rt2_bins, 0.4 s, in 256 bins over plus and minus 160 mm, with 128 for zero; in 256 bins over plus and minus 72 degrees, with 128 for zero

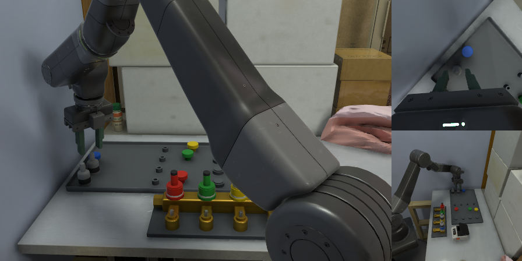R 690 242 834, 18 9 -98, 45 -89 0, 41. Base. Camera -186 249 1228, 87 -30 -39, -33 -94 -1

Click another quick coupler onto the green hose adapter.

0 127 127 120 128 128 128 160 128 128 128
